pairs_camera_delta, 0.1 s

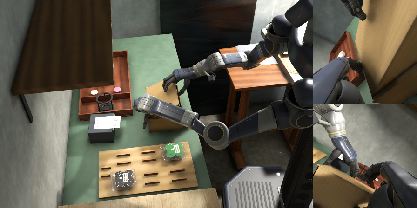R 75 -60 1674, -45 75 48, -88 -31 -35, 57, tips 14 11 124, 24 83 125, 6 83 125, -10 41 66, -22 39 60. L -57 55 1658, -17 67 73, 7 74 -67, 96, tips 15 12 123, 23 -106 124, 6 -106 125, -10 -40 66, -21 -39 60. Base. Camera 1250, -4 -73 -69

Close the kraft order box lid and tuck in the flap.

R: position x=+5 y=+9 z=+8 rotation rx=-0.4 ry=-3.3 rz=+3.6 grip=-2 thumb thumb_x=+0 thumb_y=+2 thumb_z=+0 index index_x=+0 index_y=+0 index_z=+0 middle middle_x=+0 middle_y=-1 middle_z=+0 ring ring_x=+0 ring_y=+0 ring_z=+0 little little_x=+1 little_y=+0 little_z=+0 | L: position x=+0 y=+0 z=+0 rotation rx=+0.0 ry=+0.1 rz=+0.1 grip=-1 thumb thumb_x=+0 thumb_y=+0 thumb_z=+0 index index_x=+1 index_y=-1 index_z=+0 middle middle_x=+0 middle_y=+0 middle_z=+0 ring ring_x=+0 ring_y=+0 ring_z=+1 little little_x=+0 little_y=+0 little_z=+0 | base forward=+0 left=+0 turn_left=+0.0
